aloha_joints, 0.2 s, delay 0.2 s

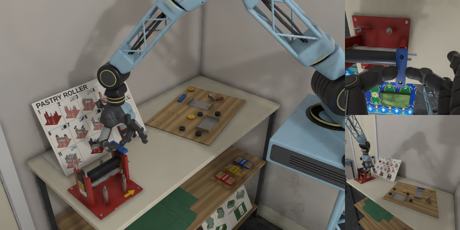R joints -40 42 -12 98 16 40 116, 649 379 1004, 0 5 -100, -11 -99 -5, 12, tips 0 -21 158, 30 95 176, 0 15 160, -30 97 176. Torso joints 614. Camera -66 1014 1707, 51 -68 -52, -80 -60 -1
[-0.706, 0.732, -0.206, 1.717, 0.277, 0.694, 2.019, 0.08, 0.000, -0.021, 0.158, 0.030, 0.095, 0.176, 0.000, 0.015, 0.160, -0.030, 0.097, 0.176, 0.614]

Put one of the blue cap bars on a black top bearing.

[-0.703, 0.750, -0.201, 1.720, 0.283, 0.674, 2.014, 0.09, 0.000, -0.022, 0.158, 0.030, 0.095, 0.176, 0.000, 0.016, 0.160, -0.030, 0.097, 0.176, 0.614]
